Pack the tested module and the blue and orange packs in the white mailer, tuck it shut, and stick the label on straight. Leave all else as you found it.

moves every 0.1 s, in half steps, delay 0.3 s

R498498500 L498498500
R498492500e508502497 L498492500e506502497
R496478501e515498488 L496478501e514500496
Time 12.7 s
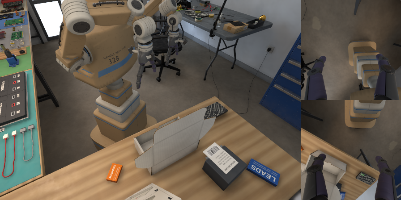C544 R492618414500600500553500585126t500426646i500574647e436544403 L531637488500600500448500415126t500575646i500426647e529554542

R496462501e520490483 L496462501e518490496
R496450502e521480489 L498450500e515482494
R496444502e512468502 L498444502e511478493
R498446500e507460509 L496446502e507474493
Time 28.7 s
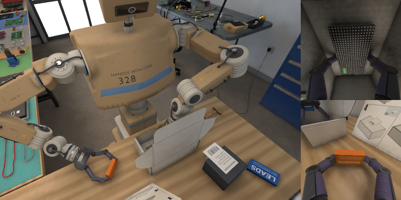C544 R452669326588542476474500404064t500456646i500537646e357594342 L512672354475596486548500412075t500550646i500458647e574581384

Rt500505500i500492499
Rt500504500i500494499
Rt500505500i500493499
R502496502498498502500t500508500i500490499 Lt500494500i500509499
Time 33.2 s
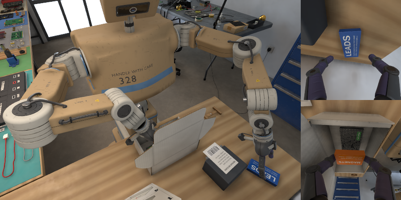C544 R502650348537591520452500588066t500456646i500538647e429572312 L608662322535589470565500576092t500555646i500446647e586577393

Rt500506500
R496498501t500507500i500490499 L496496502
R494498501t500508500i500489499
L496496502
Rt500508499i500488498
Rt500507499
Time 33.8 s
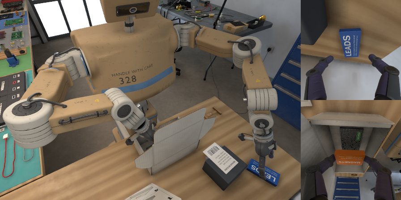C544 R502650348537591520452500588066t500456646i500538647e428572312 L608662322534589470565500576092t500555646i500446647e586577393

hold
R498502502i500490499
R498514502t500506500
R496534501i500491499
R496554501
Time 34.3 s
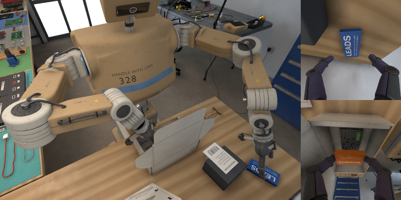C544 R501651348537591520452500588066t500456646i500538646e428572312 L608661322535589470565500576092t500555646i500446647e586577393

R496560501t500507500
R496558502498500500500t500508500i500489499
R498542502i500489498
R498528502
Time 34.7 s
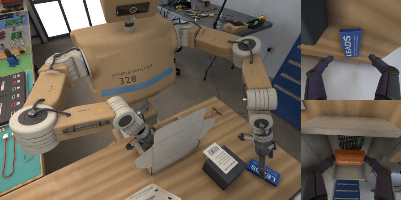C544 R501660347537591521452500588066t500456646i500538647e429577311 L608662322534589470565500576092t500555646i500446647e586577393

R498514500
hold
hold
Rt500508499i500488498
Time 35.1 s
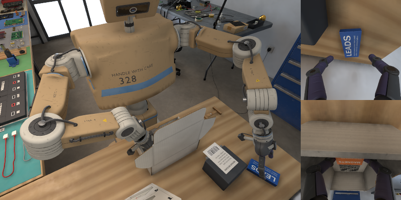C544 R501669348536591520452500588066t500456646i500538646e430585311 L608661322535589470565500576092t500555646i500446647e586577393

hold
Rt500504500i500494500 L499504504t500486500i500511500
Rt500500501i500499500 L499516504
R498496502t500498500i500502500 L501532504500498500500i500511500
R498494502t500496500i500504500 L502546504i500512500
R498484502t500493500i500511500 L504544501500498500500i500512500
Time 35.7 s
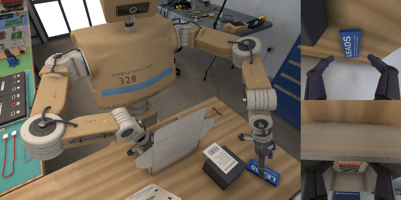C544 R501669347537591520452500588066t500456646i500538647e429585311 L608663322534589470565500576080t500548646i500451647e586578393

R498468502t500494500 L504532501t500497500i500505500
R498448502502504500500t500499500i500507500 L500514502t500496500i500505500
R494430503506510501500i500502500 Lt500495500
R482422498514522500500e459456495 Lt500495500
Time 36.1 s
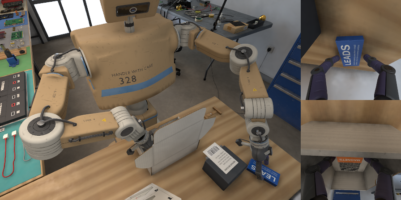C544 R501667347537591520452500588079t500450647i500545647e429585311 L609672322535589471564500577060t500541646i500464647e585584391

R463428491526540501500e427470497 Lt500499500i500501500
R445430481536558501500e393480498 L499488504t500493499i500512498
R430432471545570502500 L498474502t500484496i500526492
R426434459547574504500 L498452502t500476493i500536487
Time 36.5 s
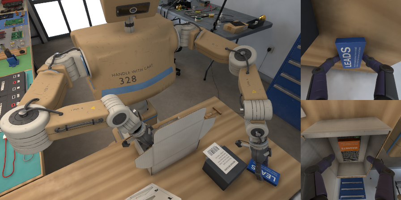C544 R499655347539590521460496591083t500450647i500549647e425576311 L609673322535589471564500577054t500536646i500466647e584585391

R431434446547576504500 L498434502t500479494i500529490
R449436436547576506500 L501428504t500482496i500525493
R471440427549576506500 L501438504t500485497i500521495
R490440421549576506500 L501456504t500487498i500518496
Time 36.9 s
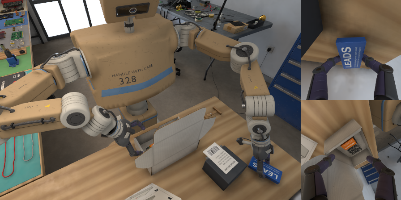C544 R486640341549583525506468594082t500450647i500549647e399574313 L609668322535589471564500577049t500534646i500469646e585582392

R506444421547574506500 L500478502t500489498i500516496e489486493
R521448425549572506500 L500492502t500490499i500515497
R529450430551572504500e517490492 Lt500491498i500514497
R532450435553570501500e521490491 Li500513498
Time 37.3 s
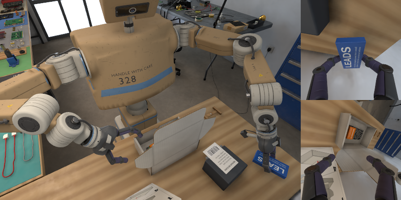C544 R479625323561576522558438553082t500450647i500549647e382573319 L609655322535589471564500577049t500534646i500469646e586575393

R533450439557570501500e523494489 Li500512498
R528452448560564498500e523498491 Lt500491499
R524450455564562498500 Lt500492499
R515446462566554498500
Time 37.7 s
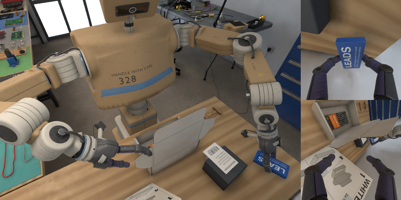C544 R485615307569570516572431491082t500450647i500549647e385571318 L609655322535589471564500577050t500534646i500468647e586574393

R508446471568548497500
R501446478564538500500 Li500512498
R494452485555524501500 Lt500493499
R493460491540514501500
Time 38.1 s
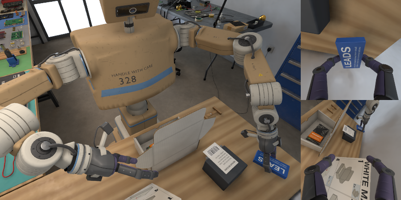C544 R489606298576563516558446439082t500450647i500549647e389571316 L609655322535589471564500577050t500534646i500468647e586574393

R496476497522508501500 Li500511498
R498486502510502501500
R499492504502500500500
hold
